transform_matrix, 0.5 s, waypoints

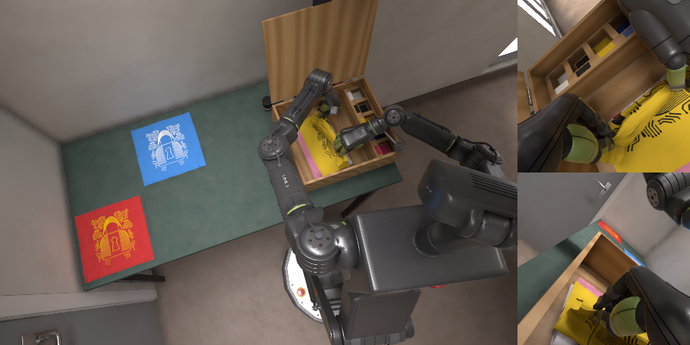R 399 15 73, -6 31 -95, -22 92 31, 0, tips 15 40 124, 21 50 126, 2 48 126, -12 47 122, -27 49 109. L 561 54 78, -7 31 -95, -20 93 32, 0, tips 16 -39 125, 22 -51 126, 6 -48 126, -12 -47 122, -28 -49 110. Base. Camera -19 338 1194, 32 -1 -95, -13 -99 -3
right matrix: -0.973 -0.225 -0.058 0.399 -0.232 0.923 0.308 0.015 -0.015 0.313 -0.950 0.073; gripper: 0.000; thumb: 0.015 0.040 0.124; index: 0.021 0.050 0.126; middle: 0.002 0.048 0.126; ring: -0.012 0.047 0.122; little: -0.027 0.049 0.109
left matrix: -0.978 -0.195 -0.074 0.561 -0.209 0.927 0.313 0.054 0.008 0.321 -0.947 0.078; gripper: 0.000; thumb: 0.016 -0.039 0.125; index: 0.022 -0.051 0.126; middle: 0.006 -0.048 0.126; ring: -0.012 -0.047 0.122; little: -0.028 -0.049 0.110
base: 0.000 0.000 0.000

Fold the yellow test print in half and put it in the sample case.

right matrix: -0.973 -0.223 -0.064 0.396 -0.232 0.914 0.334 0.030 -0.016 0.340 -0.940 0.058; thumb: 0.020 0.075 0.105; index: 0.019 0.028 0.115; middle: 0.005 0.037 0.120; little: -0.028 0.049 0.109
left matrix: -0.978 -0.192 -0.078 0.558 -0.207 0.918 0.339 0.071 0.007 0.348 -0.938 0.059; thumb: 0.020 -0.076 0.105; index: 0.018 -0.030 0.116; middle: 0.005 -0.037 0.120; ring: -0.012 -0.048 0.122
base: 0.000 0.000 -0.001
